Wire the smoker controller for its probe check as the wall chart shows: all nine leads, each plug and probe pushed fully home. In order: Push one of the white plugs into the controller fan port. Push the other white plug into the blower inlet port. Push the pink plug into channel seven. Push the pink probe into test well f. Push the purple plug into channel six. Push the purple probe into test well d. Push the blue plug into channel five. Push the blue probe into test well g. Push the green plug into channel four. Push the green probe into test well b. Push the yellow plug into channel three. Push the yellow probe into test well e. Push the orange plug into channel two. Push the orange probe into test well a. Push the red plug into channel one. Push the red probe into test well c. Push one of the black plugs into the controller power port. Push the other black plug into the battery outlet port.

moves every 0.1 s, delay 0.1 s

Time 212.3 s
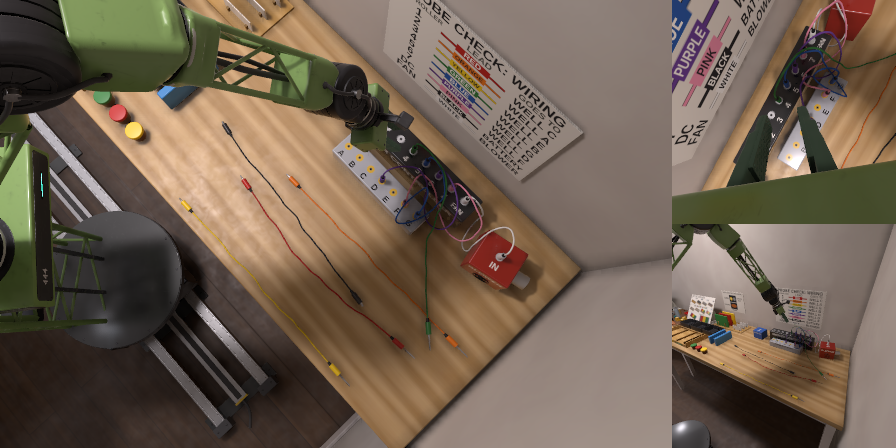C580 R526751335550587496492500400034e418612316

R502500490500494505500
R503500488500493506500
R502501487500493506500
R502501486500492507500
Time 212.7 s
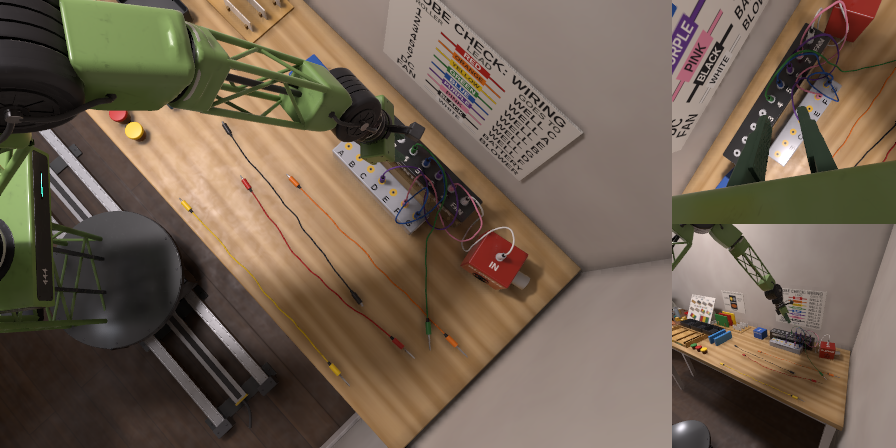C580 R527751330543590500502500400034e420612311

R503500484499491508500
R504501481499489509500
R504501477499487511500
R505500470497484514500
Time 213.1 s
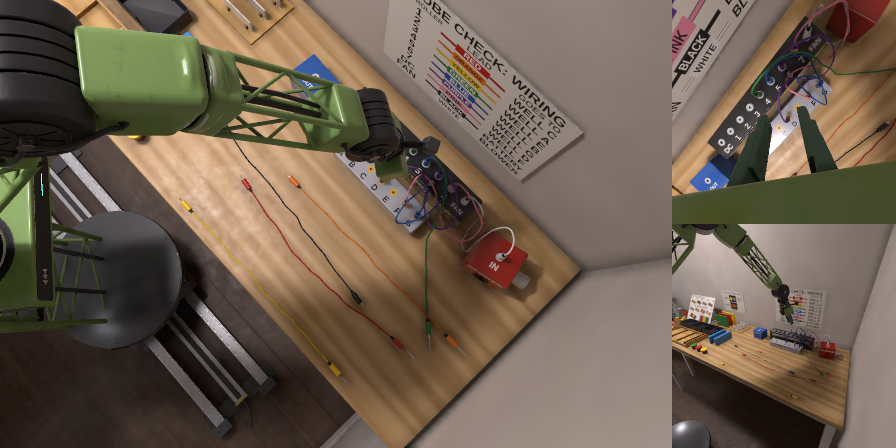C580 R528751322529595505518500402034e424615304

R507500462495479518500
R508501455493476520500
R510501449489474521500
R510501446486472522500
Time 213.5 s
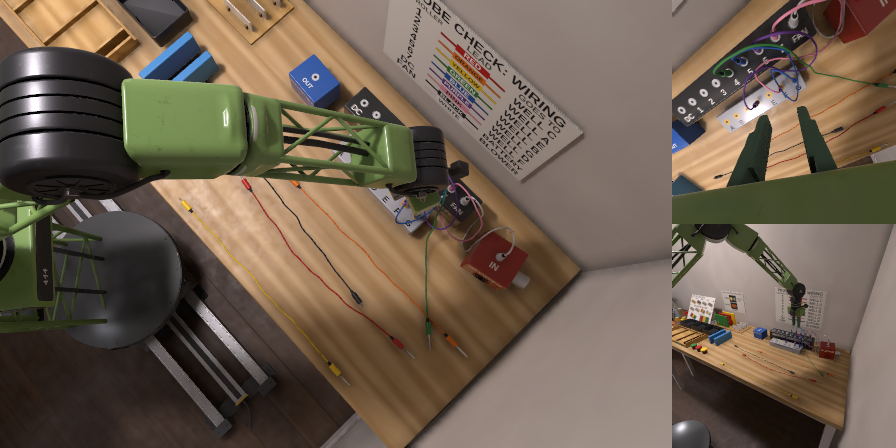C580 R531751303500600500550499414034e434625295

R510501445484471521500
R510501443481471519500
R510499443479471516500
R512503444477471514500
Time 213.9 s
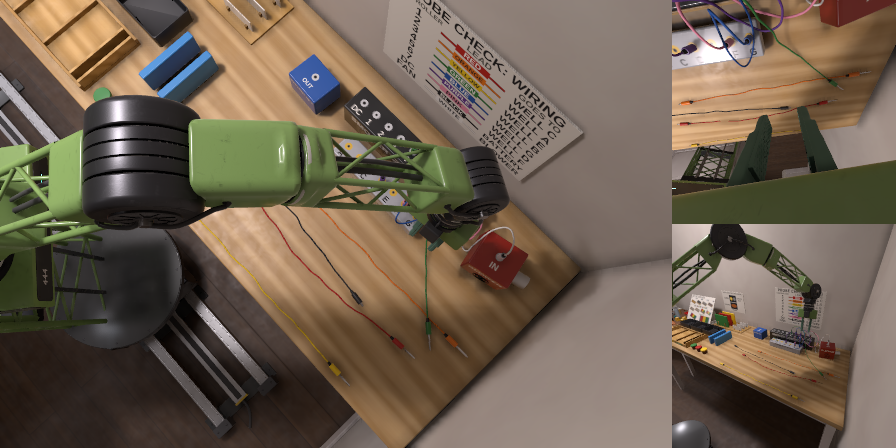C580 R535751279479593470582501443034e446640292

R512509443475470511500
R513517445474471509500
R513525448475472506500
R512532454477474503500
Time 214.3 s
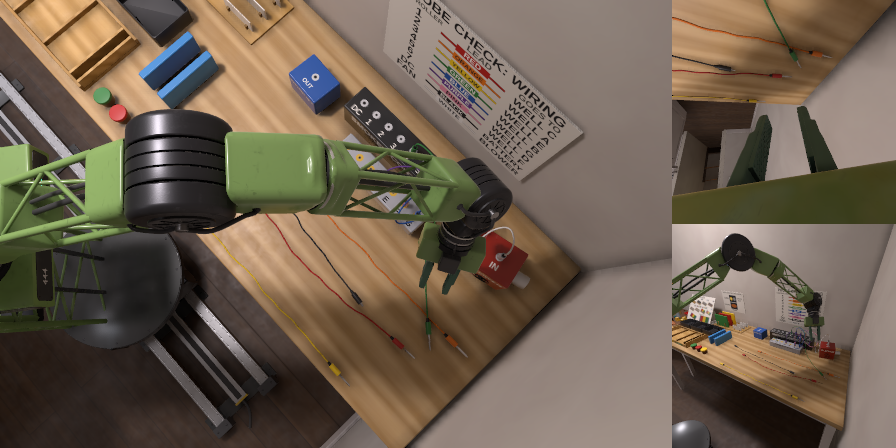C580 R540758255487573433598501482034e452649292

R509535464481479501500
R507537476487485500500
R505539487492491499500
R502537495
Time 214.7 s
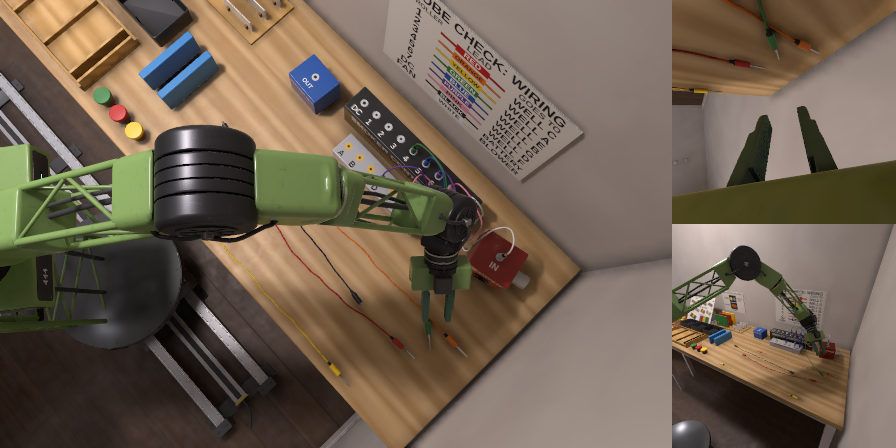C580 R543773243502558419600501504034e457659291

R501535500
R500530500
R500522500
R500516500
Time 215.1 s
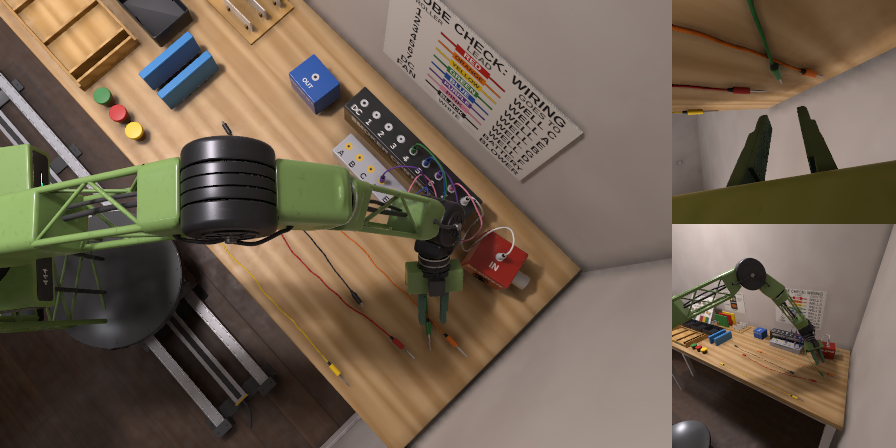C580 R543786243504557418600500505034e461667291

R500509500
R500504500
hold
hold
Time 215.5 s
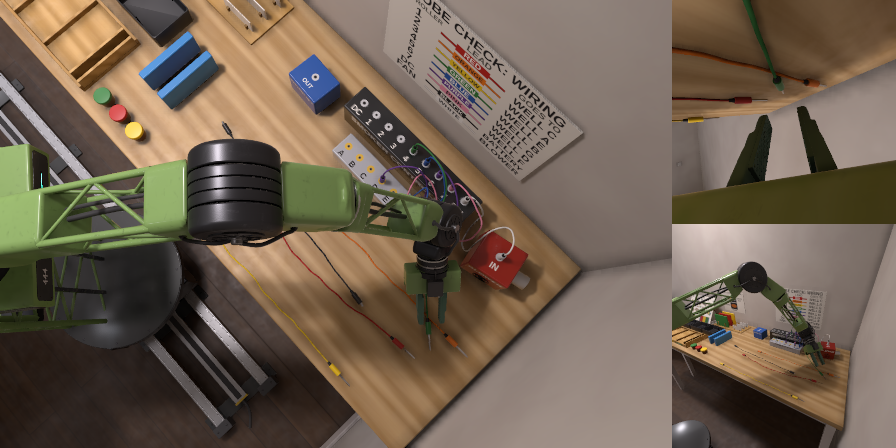C580 R543789243504557418600500505034e461669291

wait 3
R500502499500500500488
R500505496
R501511492
R501516488500501500500
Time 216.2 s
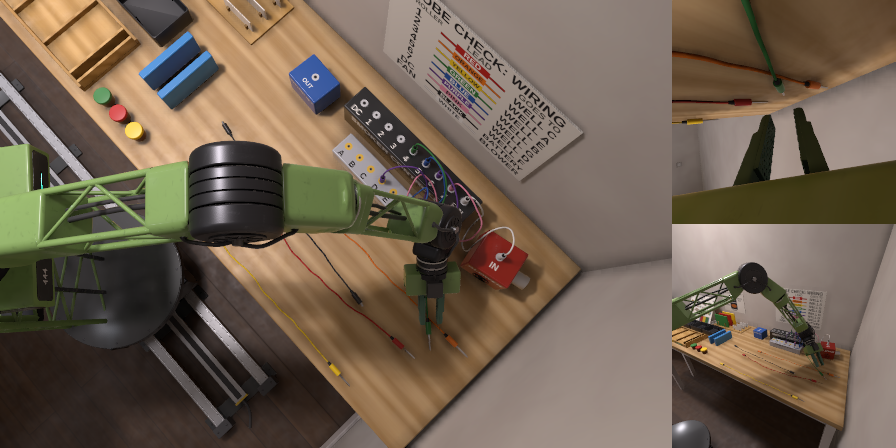C580 R543791241504557418600500505022e462671290

R501519490
R501518494
R501514498
R500511499
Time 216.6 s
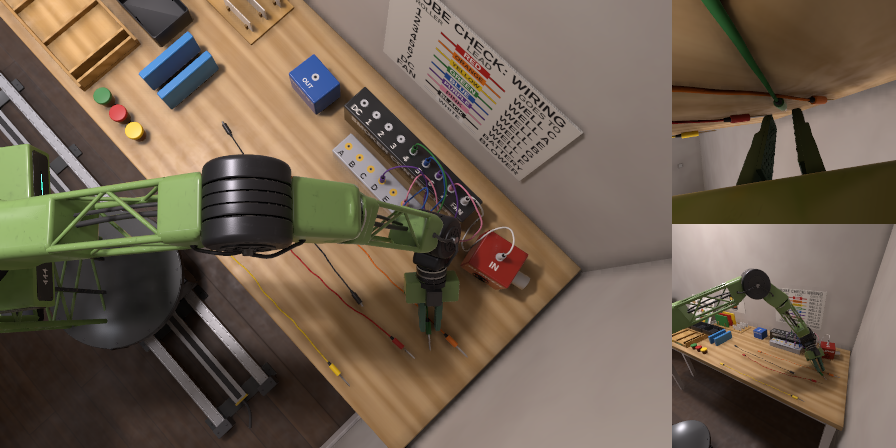C580 R544798238503557418600500504022e465677288

R500506500
R500502500500500500478
R500501500
R500502499
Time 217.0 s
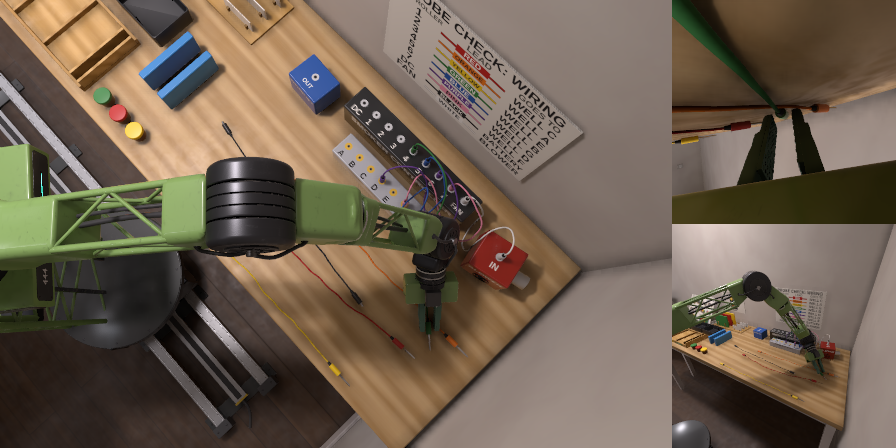C580 R544800238503557418600500504012e465678288

hold
hold
hold
hold
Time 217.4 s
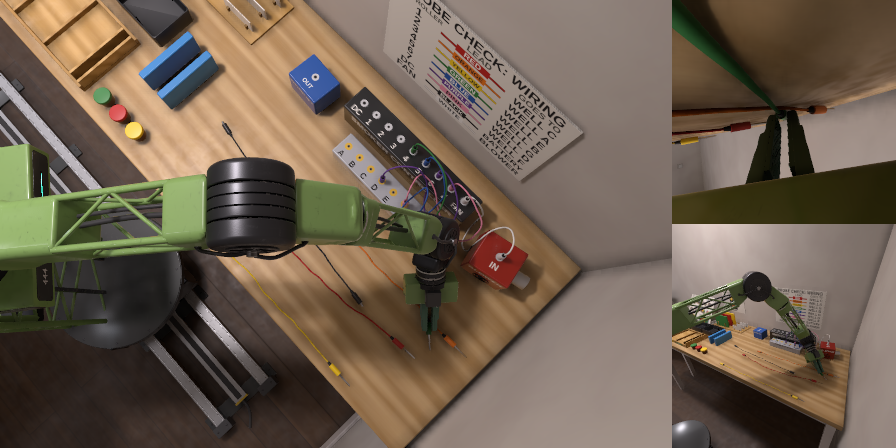C580 R544800238503557418600500504010e465678288

R500497499
R500492500
R500479501501500500500
R499467505502501500500
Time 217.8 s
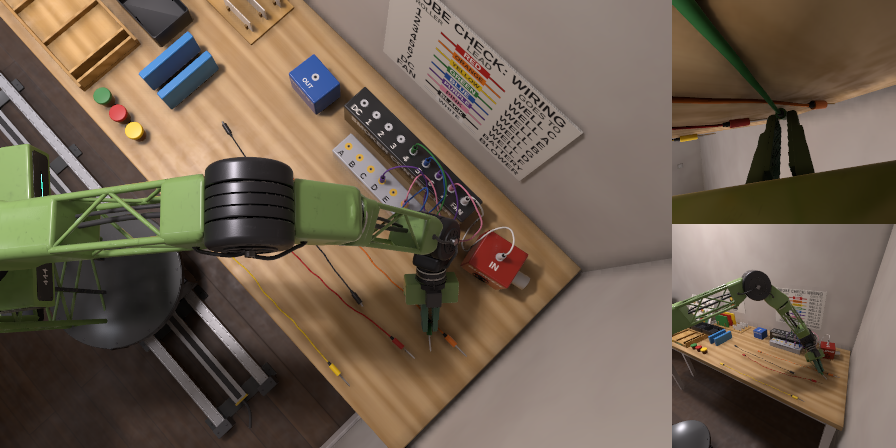C580 R544796238503557418600500504010e464675288

R498459515505503500500
R497456527509506500500
R495455541515508500500
R493456552519511499500
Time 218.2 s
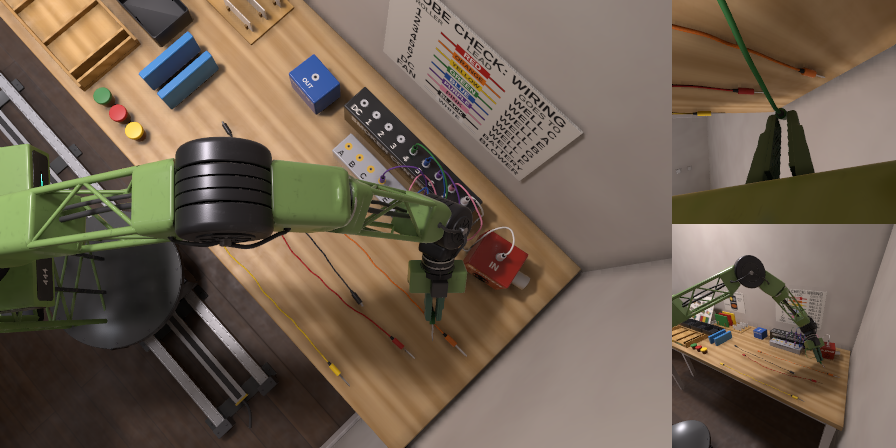C580 R542778249498568427600500497010e457659291

R492460559522512498500
R493467561523512498500
R493479561523512497500
R493491562523513496500
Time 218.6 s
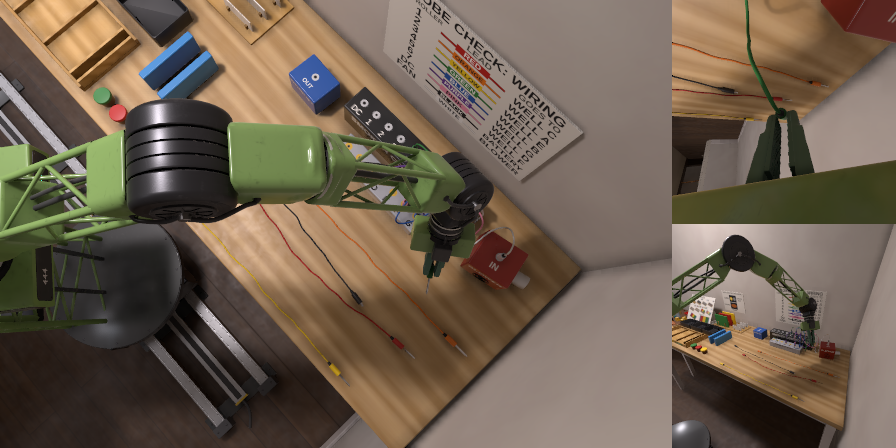C580 R539763275491588453598499479010e449645296

R492499562522512495500
R491500560522512493500
R489500557522513492500
R486501554522513492500
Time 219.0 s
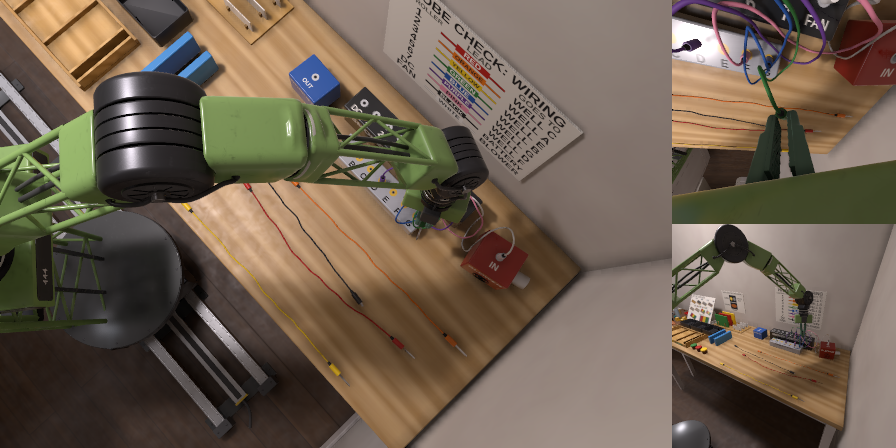C580 R536763301494598483592499461011e443637300

R483501551522512491500
R479500548521512489500
R475500541519511489500
R473500534517510490500
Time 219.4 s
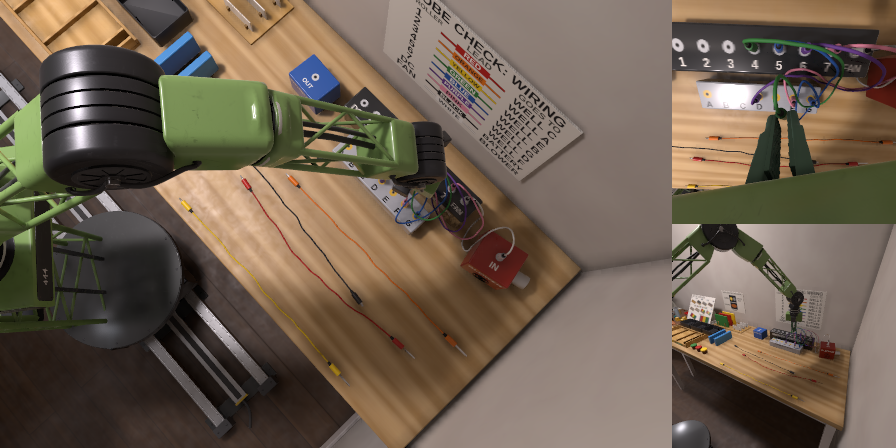C580 R527763321509599512584499446011e434626301

R476500526515509491500
R478500519512508492500
R480500515510507493500
R484500513508505494500
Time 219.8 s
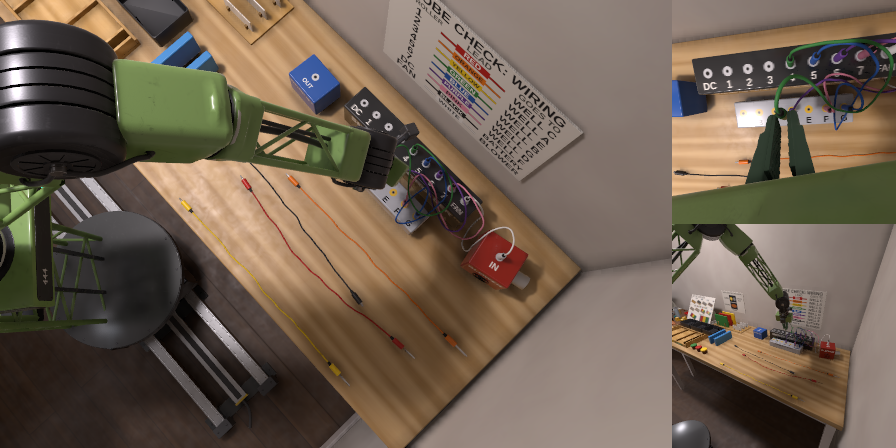C580 R517763331524593528577500436011e427618302

R486500511506504495500
R487501510505504495500
R488500510505504496500
R489499509505503496500
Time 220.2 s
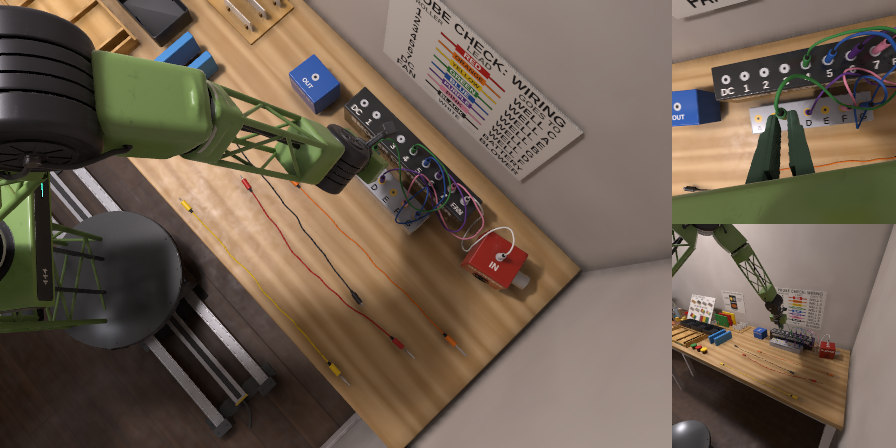C580 R512763335532588534573500431011e423614303

R490500508505503496500
R490501508505503496500
R490502508504503496500
R492507506503503497500
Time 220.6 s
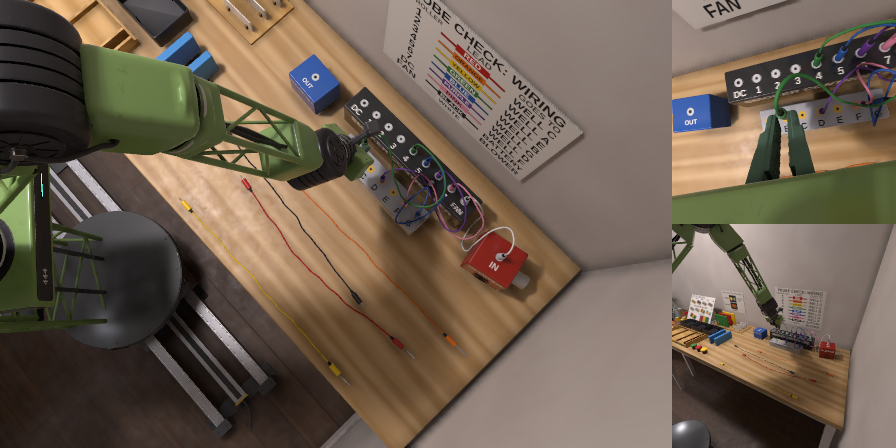C580 R507763339539584538569500428011e421613304

R496516504502502498500
R498524502
R499527501
R500525500
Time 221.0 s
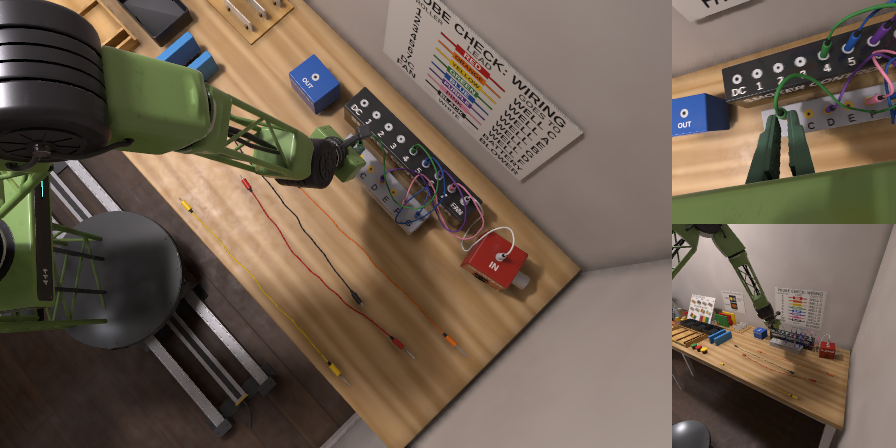C580 R506772340542582539568500427011e426618306

R500521500
R500514500
R500507500
R500503500
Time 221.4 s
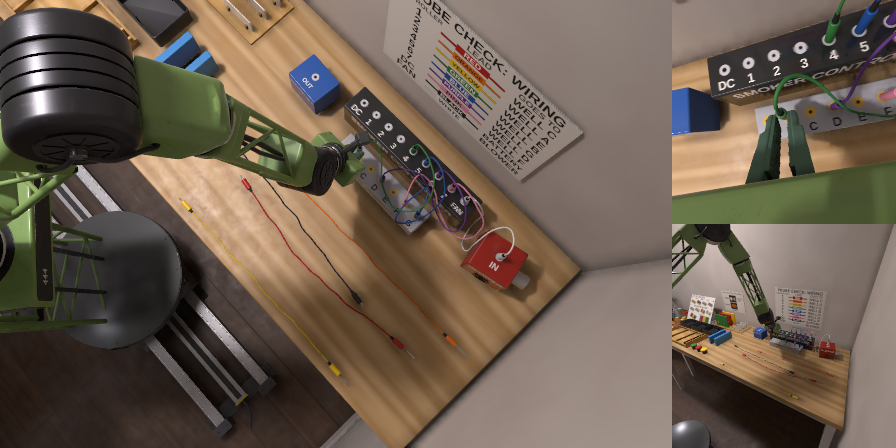C580 R506779340542582539568500427011e431623307

hold
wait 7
R501500500
R502500500501500499500
hold
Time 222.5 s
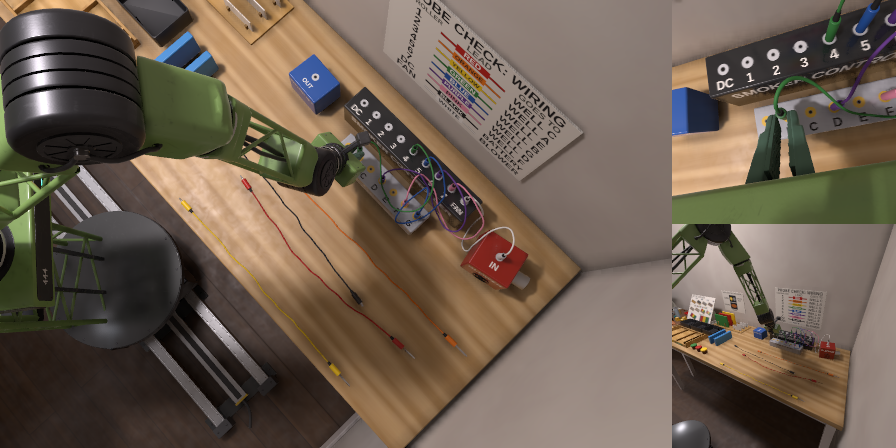C580 R506779340542582539568500427011e431623307

R500502500
R500504501
R500506500
R500508500500500499500
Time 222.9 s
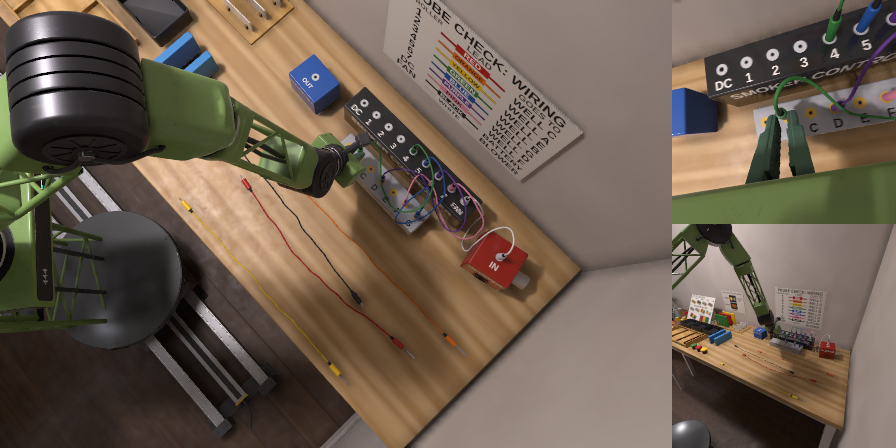C580 R506781340542582539568500427011e432624307

R500510500
R500513500
R500514500
R500514500
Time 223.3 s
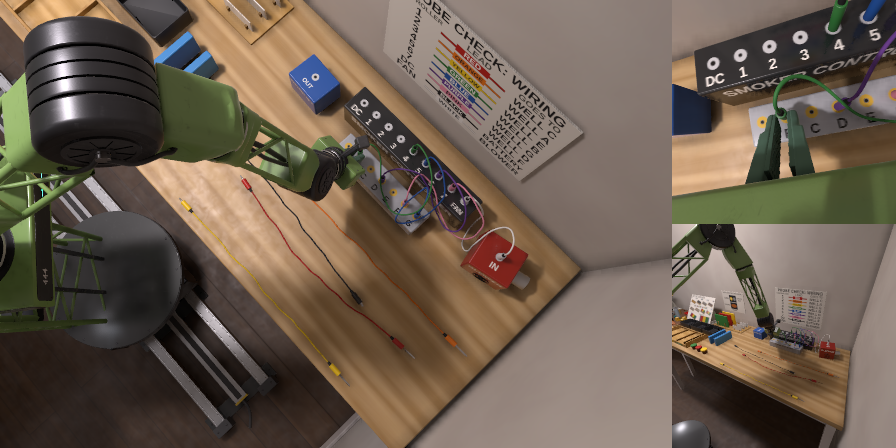C580 R506785340543581540568499427011e435628307

R500516500
R500516500
R500517500
R500512500
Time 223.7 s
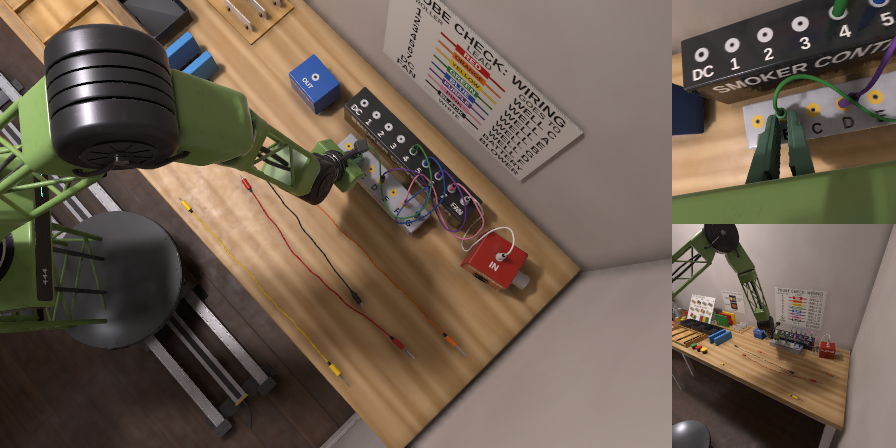C580 R506790340544581540568499427011e438631308

R500509500
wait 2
R500508500
R500506500
R500503500
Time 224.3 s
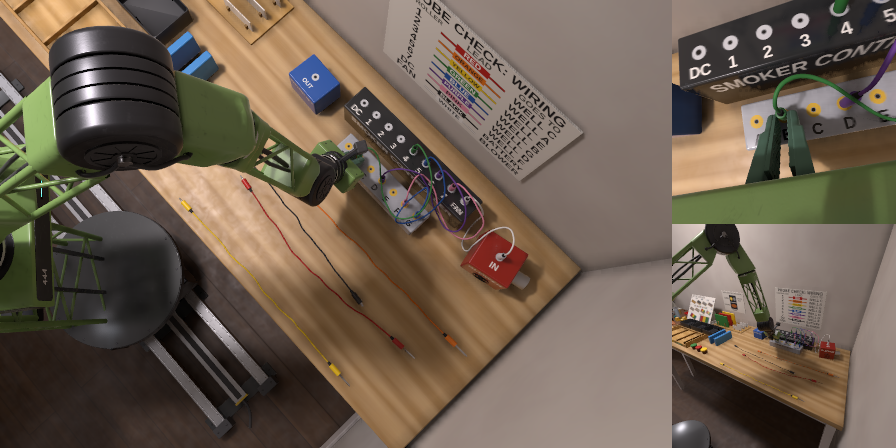C580 R507790340544580540568499427011e438632308

R500501500
R500499500
hold
hold
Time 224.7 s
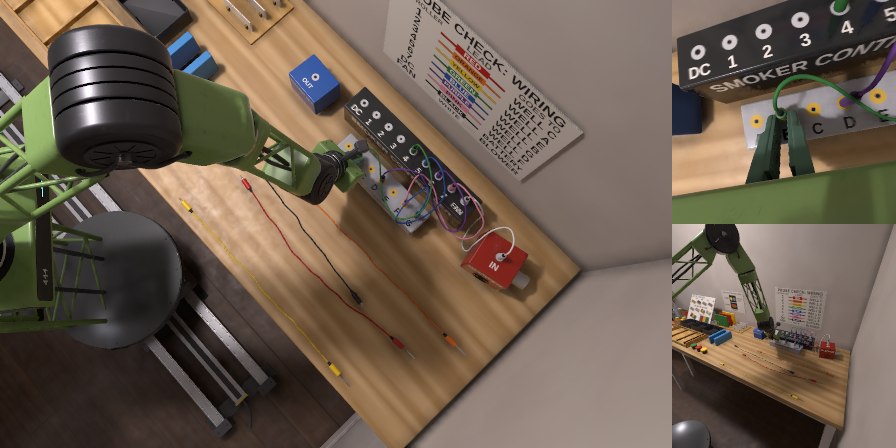C580 R506790340543581539568499427011e437631308

R500499500500500500513
hold
hold
hold
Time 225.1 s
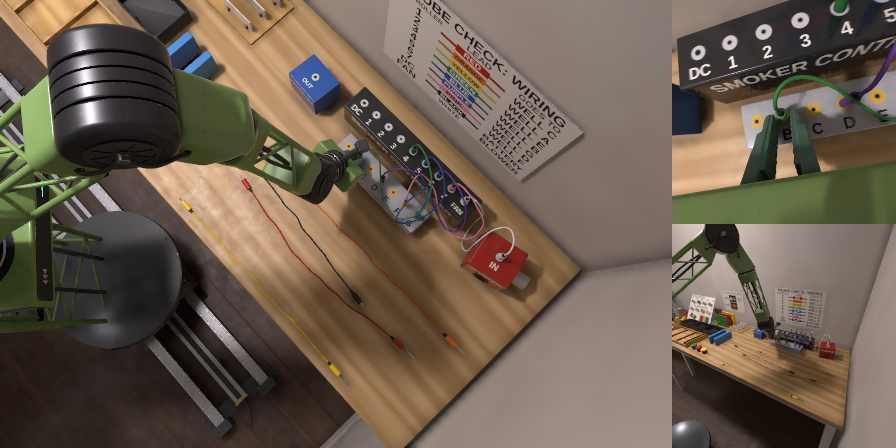C580 R506790340543581539568499427024e437631308

R499498499
R498494498
R494486494
R490476490
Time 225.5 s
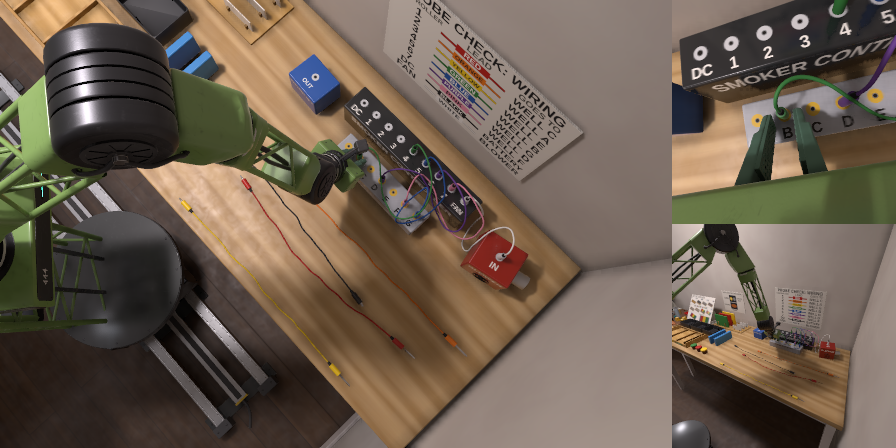C580 R506788340543581539568499427024e435628307

R487466487
R485460486
R486454487
R489448490
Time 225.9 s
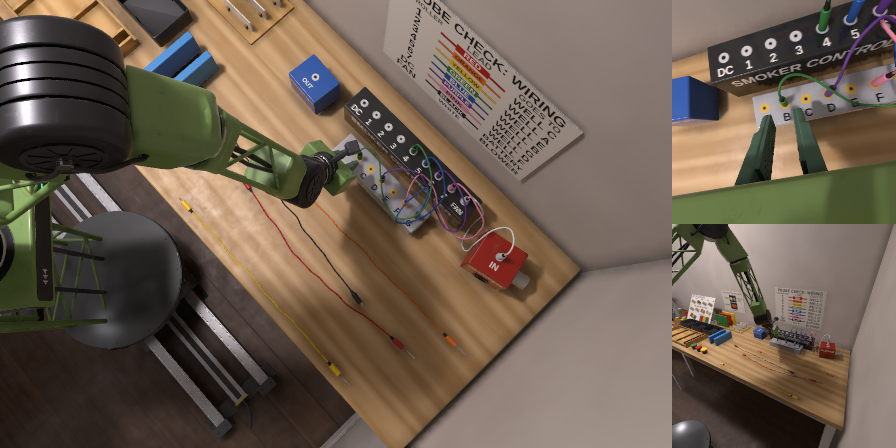C580 R500773334543581539568499427024e423614301

R493448494500500501510
R497451498
R498460499499501501500
R495470498498503502500
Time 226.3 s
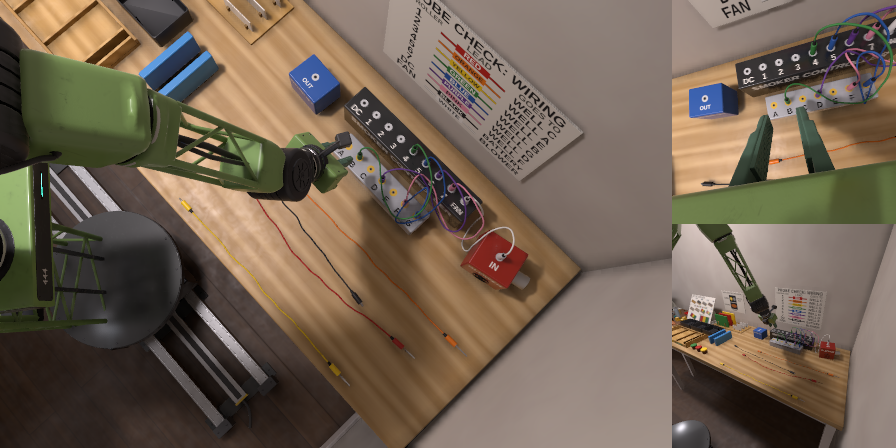C580 R497751332543582539568500427034e408600298

R491481498497504503500
R487491498496506505500
R486496497496507505500
R486499497496507505500
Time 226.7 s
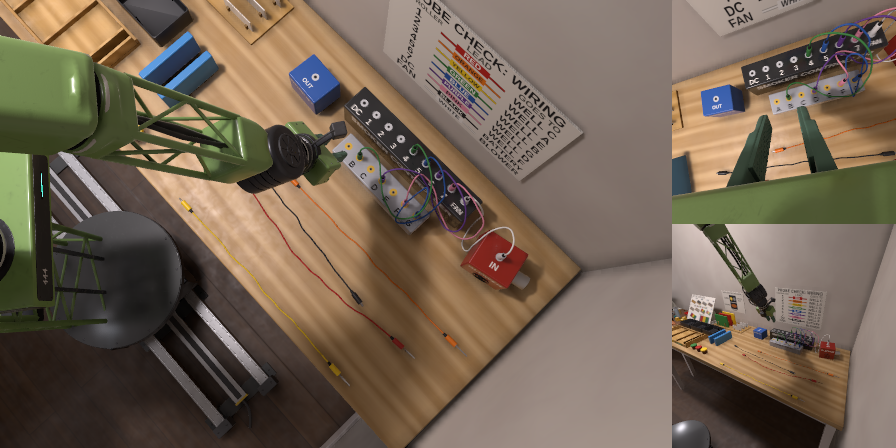C580 R493743331541586532562500422034e400595300

R486501497496506506500
R487501497496506506500
R488501497497506505500
R488501497497506505500
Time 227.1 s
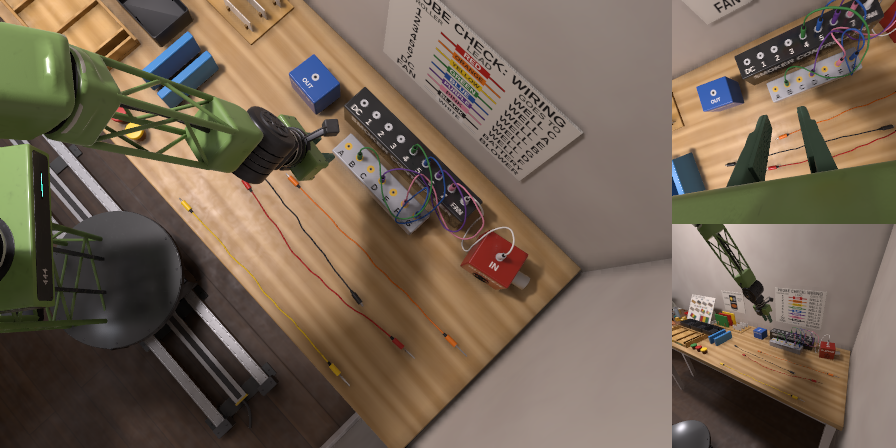C580 R487743329536590524555500416034e397593302

R488501497497506505500
R488501497497506505500
R486500497497506506500
R484501497497507507500
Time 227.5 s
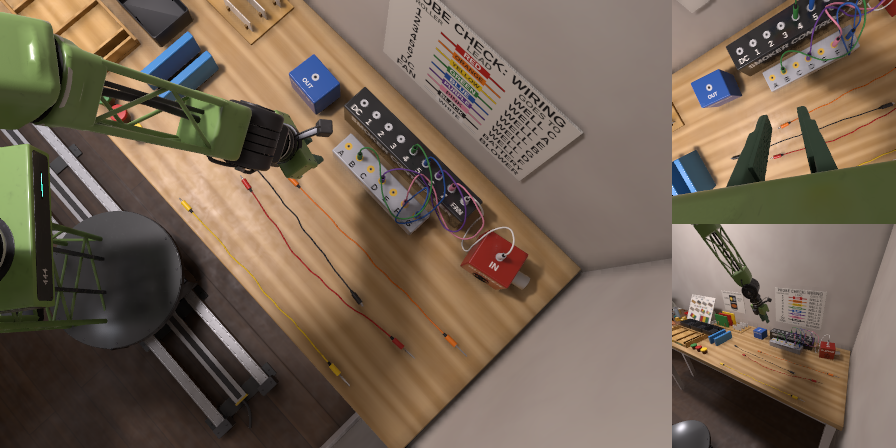C580 R482744328531593517547500412034e394591303

R482501496496509508500
R478500495495511510500
R473500494495513512500
R465500491495517516500
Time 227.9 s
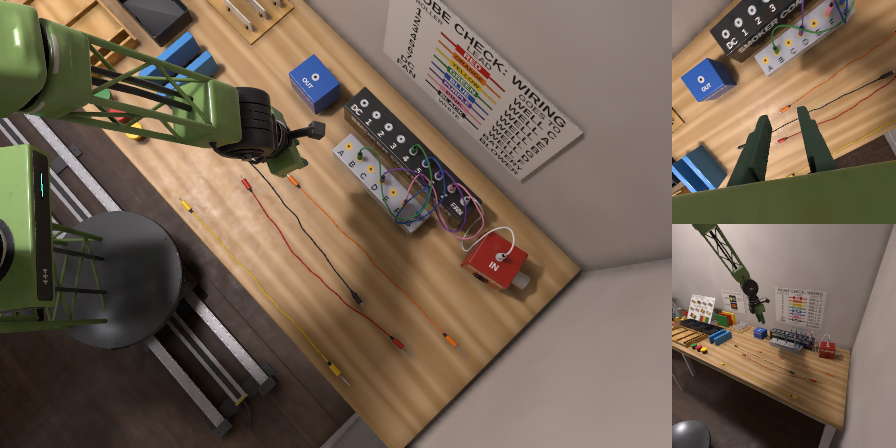C580 R473744327521598508534500406034e391590305

R457501490495521521500
R449501490497524525500
R443501489499526528500
R440500488502527529500
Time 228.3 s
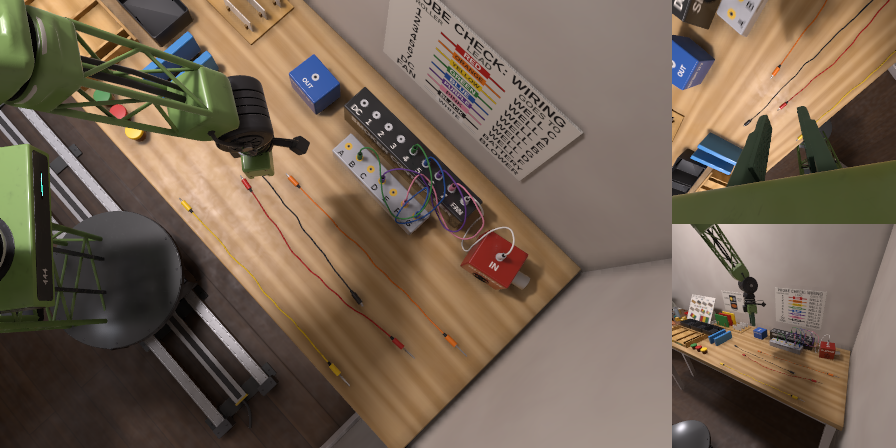C580 R453744322490600500502501400034e391589305

R440501490504528529500
R440504490508528529500
R441509491511528528500
R443519491513527526500
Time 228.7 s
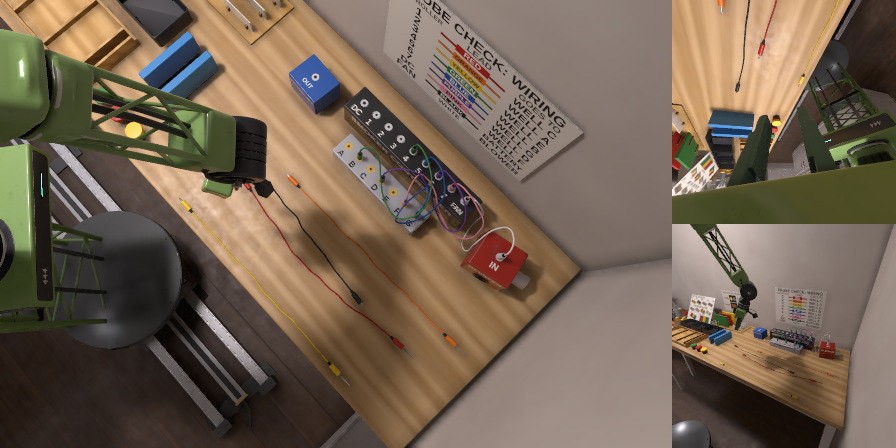C580 R427745318455587520462501408034e397592295

R446528492515526524500
R456535493515523520500
R467537494512518514500
R480539497507510508500
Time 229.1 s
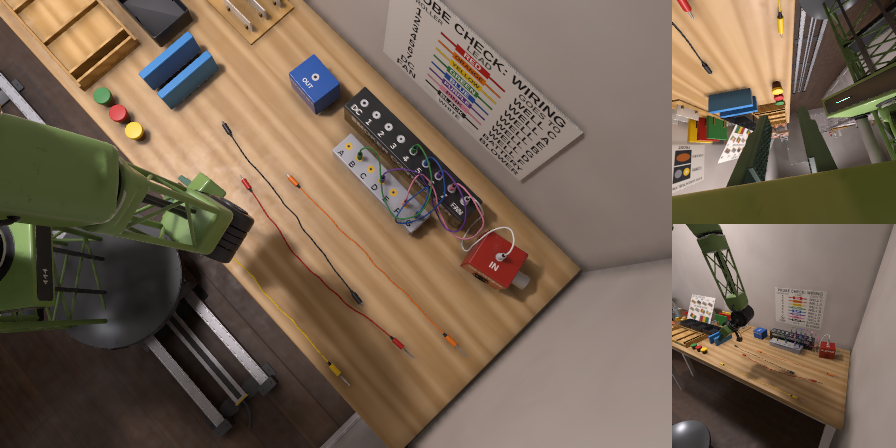C580 R406758314444563553432501427034e418608280

R491539499503504503500
R497539500501502501500
R500539499
R501536499500500500500
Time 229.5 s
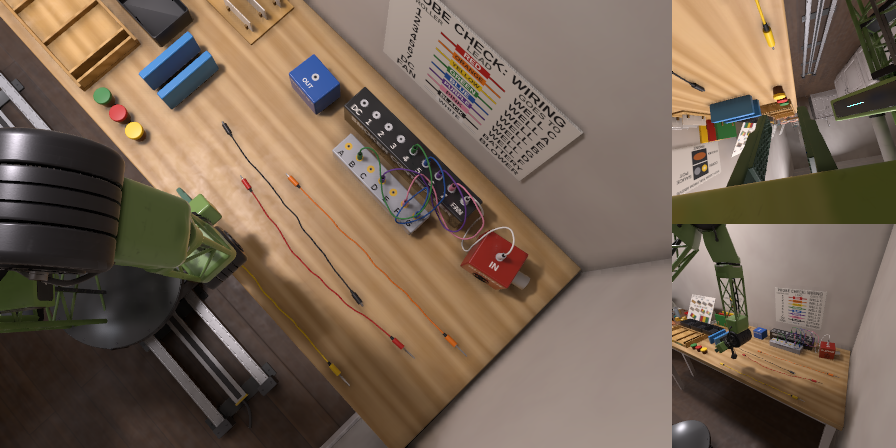C580 R402774314444557560427500432034e434625276

R501532500
R500526500
R500519500
R500511500
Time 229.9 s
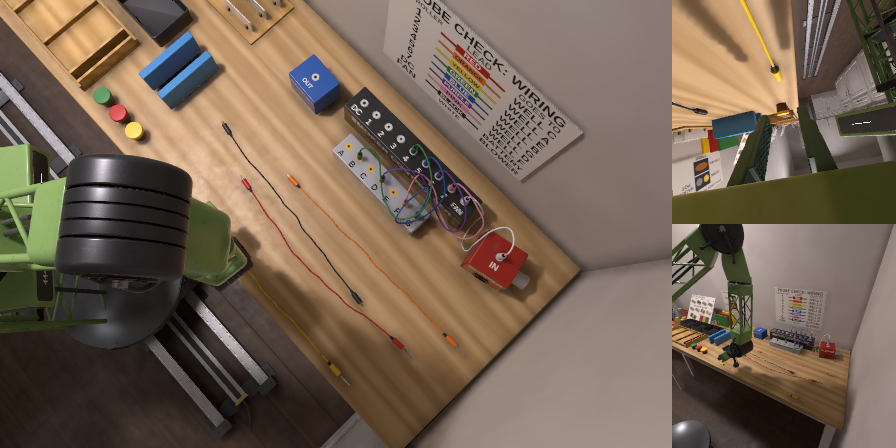C580 R402787314444557560427500432034e443637275

R500505500
hold
hold
hold
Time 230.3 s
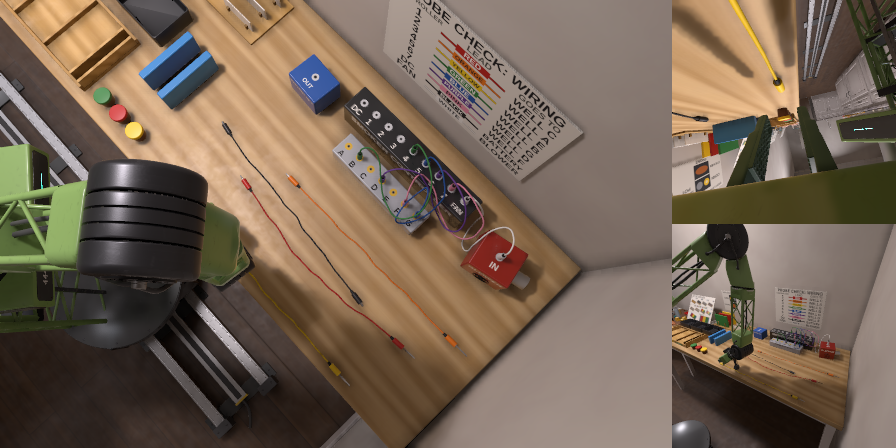C580 R402789314444558560427500432034e444638275

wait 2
R499502501500500500488
R497506503
R494512506
R492517507
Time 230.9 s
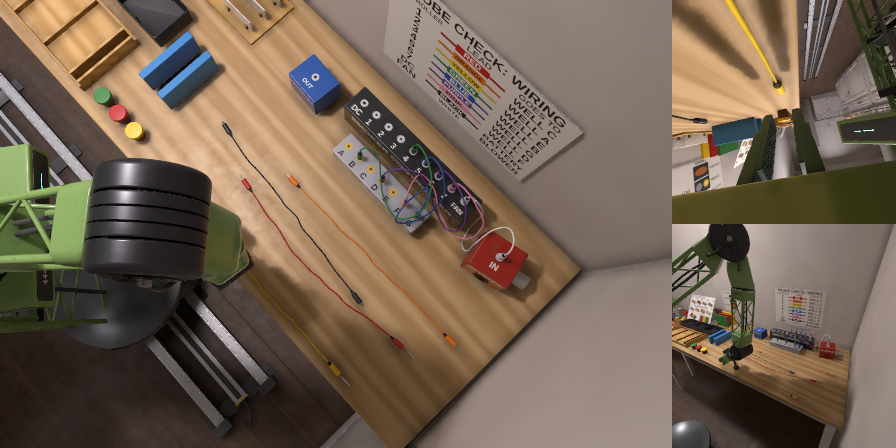C580 R401792315444557560427500432022e446641277

R494519506
R496518504
R498514502
R499511500
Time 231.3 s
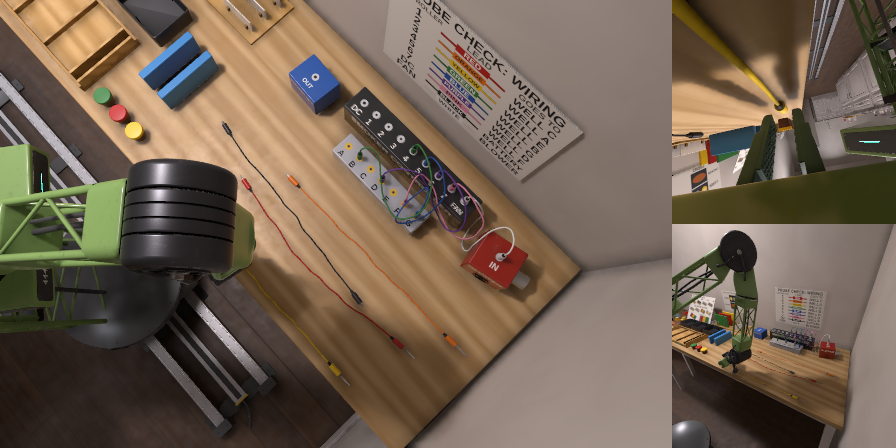C580 R399800317444557560427500432022e452649278

R500506500
R500503500500500500478
hold
R500502501
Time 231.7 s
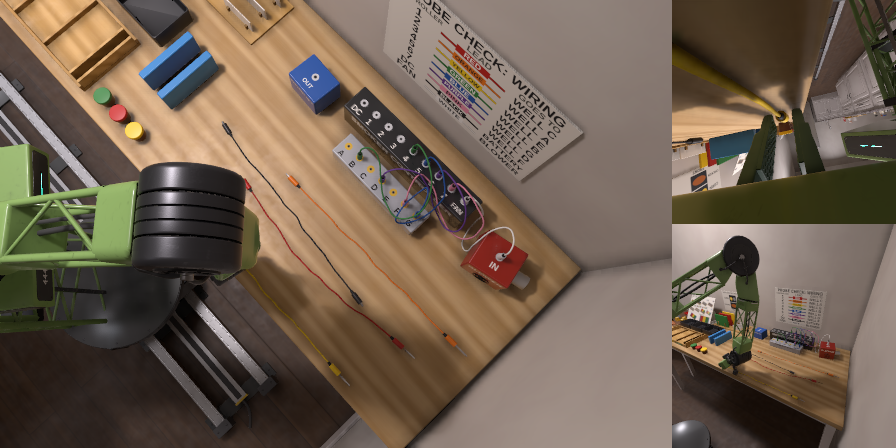C580 R399801317444557560427500432013e453651278

hold
hold
hold
hold
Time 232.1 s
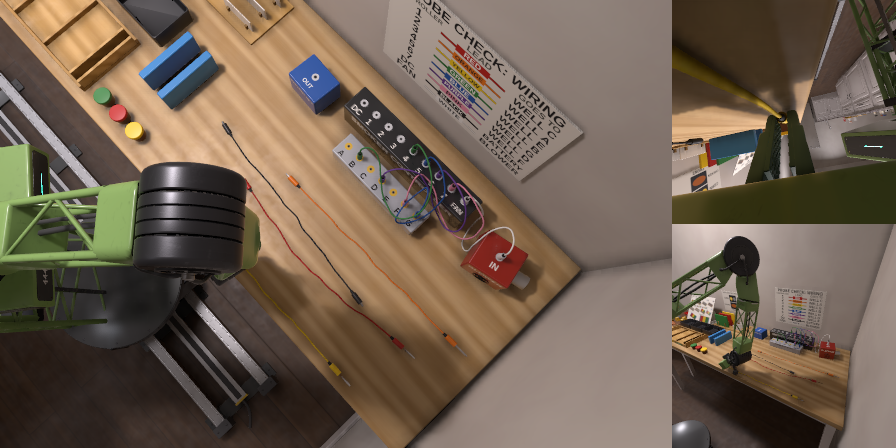C580 R399801317444557560427500432011e453651278

hold
R500498501
R500493501
R500481501
R503469501499500499500
R512462503497499497500
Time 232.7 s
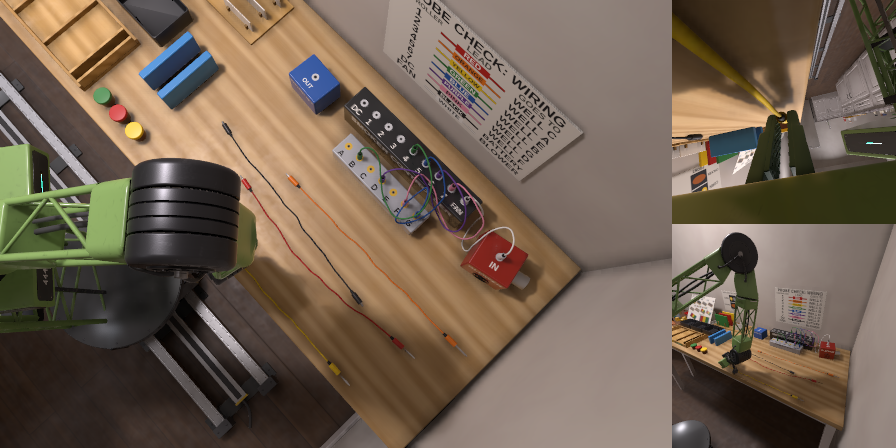C580 R399796317444558560427500432011e447642279

R522460505495497495500
R533461508492495492500
R541463509490494490500
R549462511488494488500
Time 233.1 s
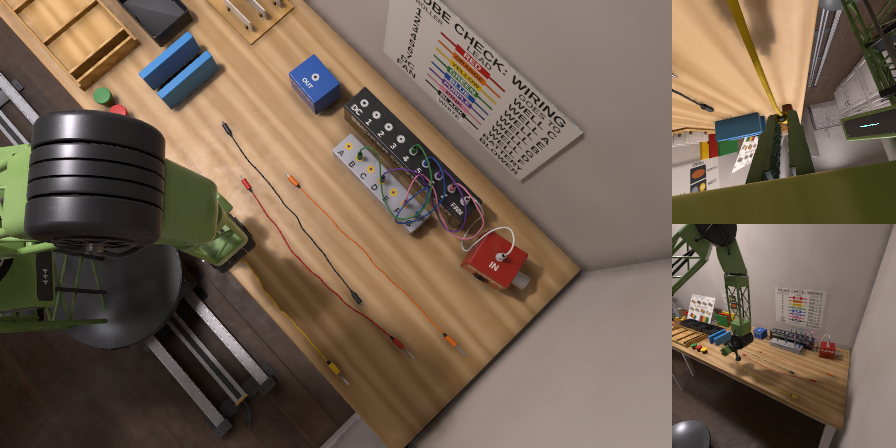C580 R411779320447568551431500428011e429618289

R556460513487493485500
R559459515487492483500
R561462515487492483500
R562472514488492483500
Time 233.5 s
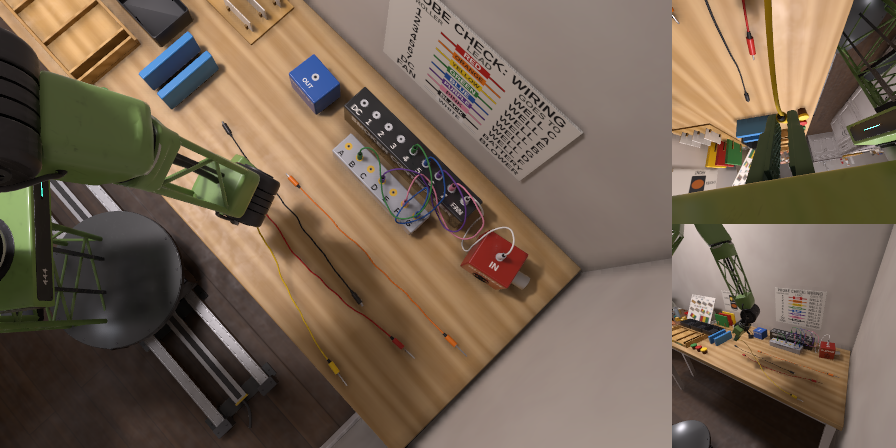C580 R435761325460586531439500421011e409601300

R562483514488492482500
R562493514489492481500
R562498514489492481500
R562501514490492481500
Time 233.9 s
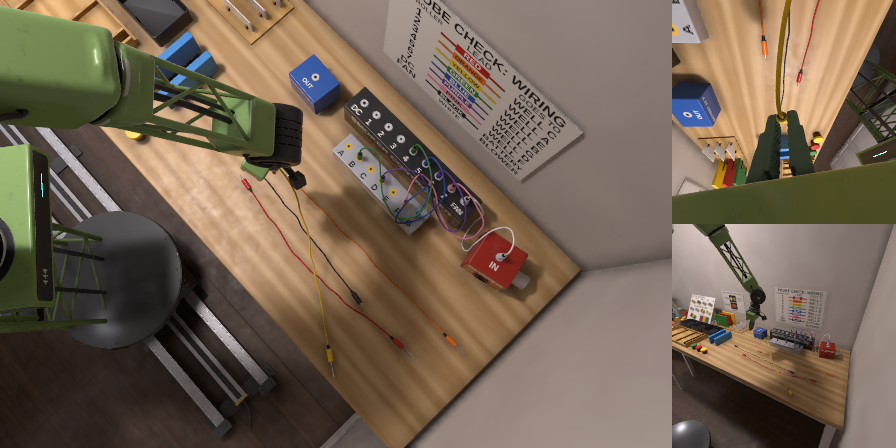C580 R461754331482598511449500414011e406600309

R563502515490492480500
R562502514491492480500
R562502514491492480500
R559502514492492480500
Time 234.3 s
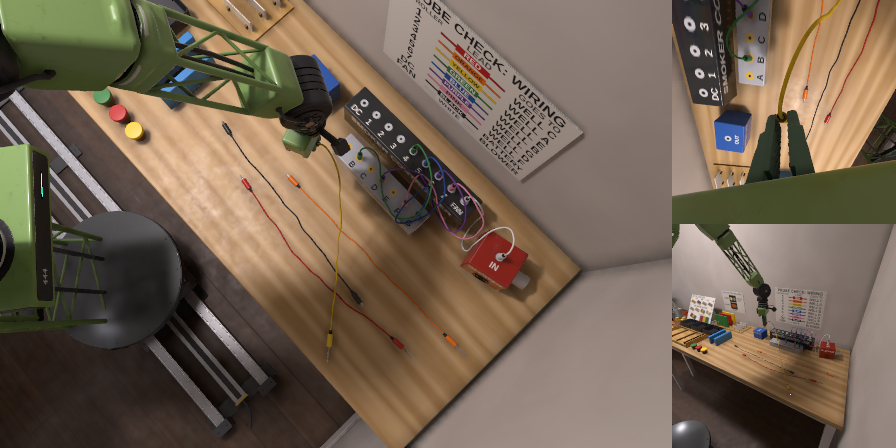C580 R488754337509600496460500409011e410606318

R553502513494492482500
R549502511494493483500
R544502509495494485500
R540502510496494486500
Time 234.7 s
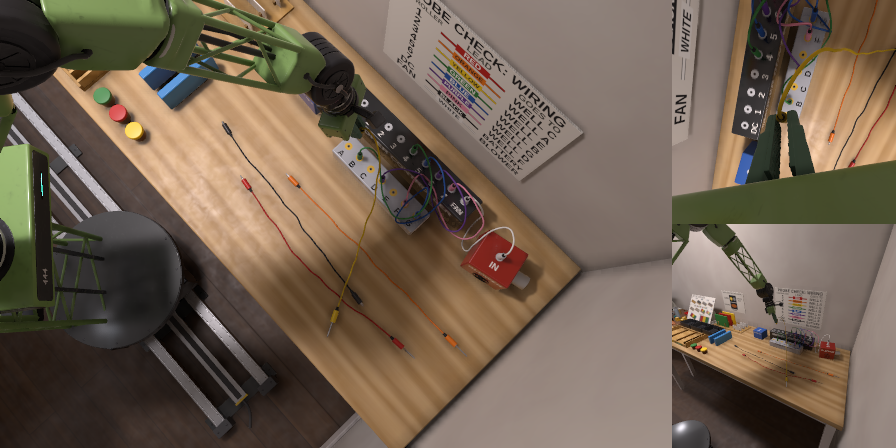C580 R511754342534593489469500405011e415612323

R538502509497495486500
R535507508497495488500
R530514507497496490500
R521522504498497493500
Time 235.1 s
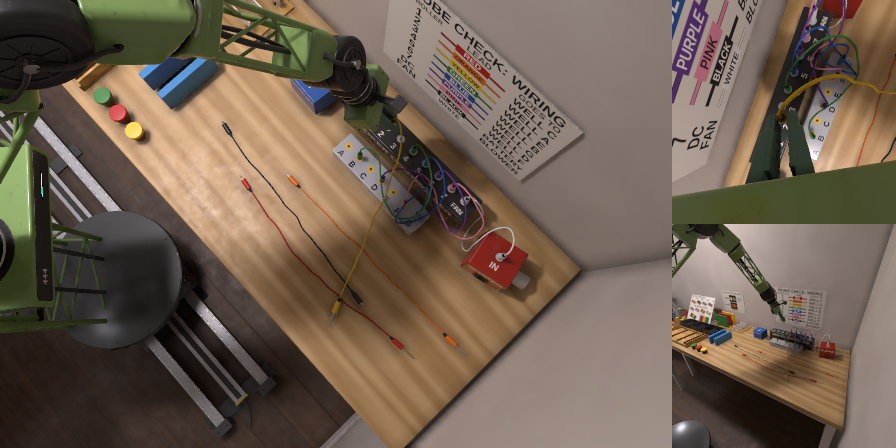C580 R527755346551585488477500403011e421618327

R510530501499498496500
R503533499
R501531499
R500525500
